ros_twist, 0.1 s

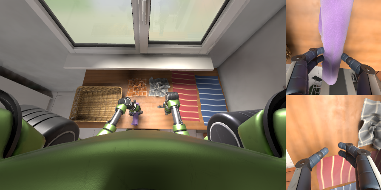R 320 -200 101, 21 0 -98, 98 0 21, 24, tips 0 -21 146, 12 20 147, -12 20 147. L 278 63 55, -19 0 -98, 0 -100 0, 38, tips 0 26 144, 12 -29 146, -12 -29 146. Base. Head 0 69. Camera 88 0 1027, 36 0 -93, 0 -100 0

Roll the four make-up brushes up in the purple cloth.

right_twist: {linear: {x: 0.000, y: 0.000, z: 0.000}, angular: {x: 0.00, y: 0.00, z: 0.00}}
right_gripper: {position: 0.025}
right_thumb: {thumb_x: 0.000, thumb_y: 0.000, thumb_z: 0.000}
right_index: {index_x: 0.000, index_y: 0.000, index_z: 0.000}
right_middle: {middle_x: 0.000, middle_y: 0.000, middle_z: 0.000}
left_twist: {linear: {x: 0.000, y: 0.071, z: -0.041}, angular: {x: 0.04, y: -0.07, z: 0.00}}
left_gripper: {position: 0.023}
left_thumb: {thumb_x: 0.000, thumb_y: 0.000, thumb_z: 0.000}
left_index: {index_x: 0.000, index_y: 0.000, index_z: 0.000}
left_middle: {middle_x: 0.000, middle_y: 0.000, middle_z: 0.000}
cmd_vel: {linear: {x: 0.000, y: 0.000}, angular: {z: 0.00}}
head: {pan: 0.00, tilt: 0.00}
